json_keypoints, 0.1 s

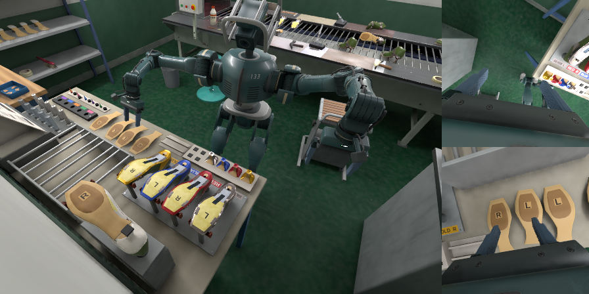R 398 -474 920, 35 -7 -94, -19 -98 0, 67. L 535 393 1127, 0 0 -100, 0 -100 0, 110. Base. Camera 1029 218 1620, -65 -22 -72, -35 94 3
{"right": {"points": [356.0, -466.2, 1031.9, 406.1, -431.6, 919.7, 389.2, -517.0, 919.7]}, "left": {"points": [534.6, 393.1, 1246.5, 534.6, 327.9, 1126.6, 534.6, 457.9, 1126.4]}, "base": [0.0, 0.0, 0.000]}

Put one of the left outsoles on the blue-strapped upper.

{"right": {"points": [330.5, -508.7, 1022.5, 377.3, -473.3, 909.1, 360.5, -558.8, 908.9]}, "left": {"points": [534.5, 393.0, 1246.6, 534.6, 327.8, 1126.7, 534.5, 457.8, 1126.5]}, "base": [-0.1, 0.0, 0.000]}
